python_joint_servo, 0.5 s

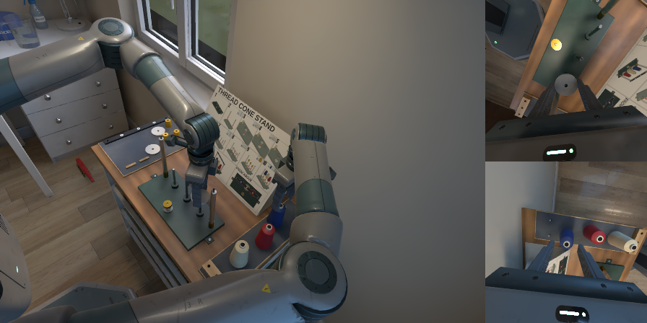R joints 87 27 -86 71 -94 91 -49, 737 -193 142, 0 0 -100, -100 -5 0, 60. L joints 99 13 -106 101 -84 74 37, 549 -19 125, 0 0 -100, 77 64 0, 56. Torso joints 661. Base. Camera 269 -418 798, 52 46 -72, 75 -64 13
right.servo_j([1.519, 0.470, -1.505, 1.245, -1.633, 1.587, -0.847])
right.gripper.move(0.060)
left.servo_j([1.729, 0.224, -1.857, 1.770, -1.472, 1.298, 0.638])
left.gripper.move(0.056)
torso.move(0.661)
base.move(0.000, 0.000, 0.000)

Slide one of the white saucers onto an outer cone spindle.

left.servo_j([1.718, 0.221, -1.864, 1.766, -1.483, 1.290, 0.639])
left.gripper.move(0.046)
